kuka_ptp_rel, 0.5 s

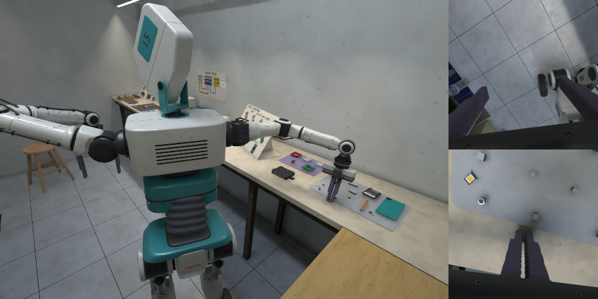R joints 72 63 109 80 86 86 -82, -88 -675 816, -10 16 -98, -88 -48 1, 6. L joints -5 112 4 138 104 -73 48, 288 327 914, 0 0 -100, 0 -100 0, 128. Torso joints 317. Base. Camera -705 82 1446, 86 -30 -42, -32 -95 2

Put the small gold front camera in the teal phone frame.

R: PTP_REL {A1 -0.08, A2 0.05, A3 0.49, A4 -0.32, A5 -0.11, A6 -0.37, A7 0.30}
R: GRIP(17.1)
L: PTP_REL {A1 -0.07, A2 0.05, A3 0.08, A4 -0.01, A5 0.03, A6 0.02, A7 0.02}
